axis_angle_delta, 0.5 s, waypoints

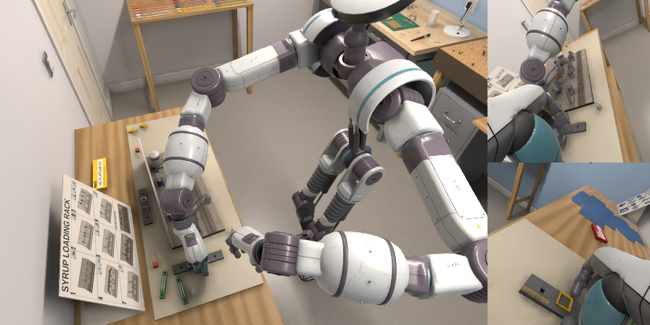R 677 271 890, 0 -1 -100, -3 100 -1, 19, tips 24 31 133, 25 86 135, 8 54 93. L 541 400 1082, 0 0 -100, -42 91 0, 51, tips 22 -22 153, 30 -93 155, 6 -94 155. Base. Camera 687 809 1958, -21 -64 -74, -95 31 -1

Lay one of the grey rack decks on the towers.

right position: 0.0 0.0 0.0; gripper: 1.2; thumb: 0.0 0.3 -0.1; index: 0.1 -0.7 -0.1; middle: 0.1 0.0 -0.4
left position: 0.0 0.0 0.0; thumb: 0.0 0.1 0.0; middle: 0.0 0.0 0.0
base: 0.0 0.0 0.0
